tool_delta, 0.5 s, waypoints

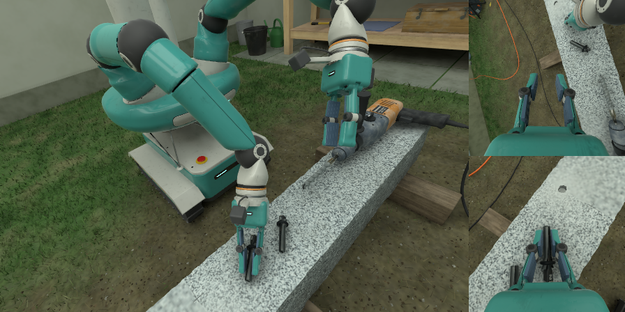R -39 470 235, -14 75 -65, -98 0 21, 13. L 149 252 340, -21 78 -59, -29 53 80, 34. Camera 762, -9 61 79, 99 15 0

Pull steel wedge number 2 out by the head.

R498501502500500500522 L500501500
